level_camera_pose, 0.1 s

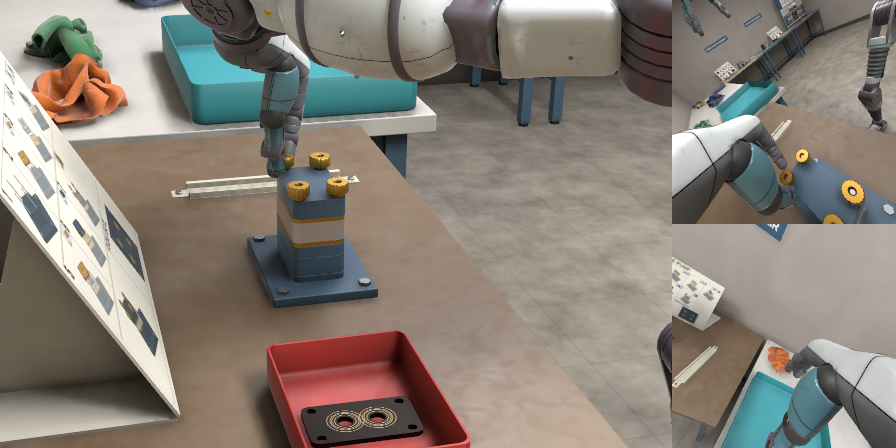R 57 139 1794, 0 100 0, -99 0 -13, 119, tips 21 -14 152, 30 130 154, 6 130 155. L -60 451 1228, 0 100 -1, -20 -1 -98, 17, tips 22 -32 153, 23 -83 155, 9 -56 88. Camera 585, 0 40 92, 100 -1 0
R514535698500600500401500487119t500500500i500500500m500500500 L485613557500600499480499402017t500500500i500500500m500500500

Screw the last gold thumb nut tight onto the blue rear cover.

R514535699500600500401500487119 L485613557500600500512500401017m500500502
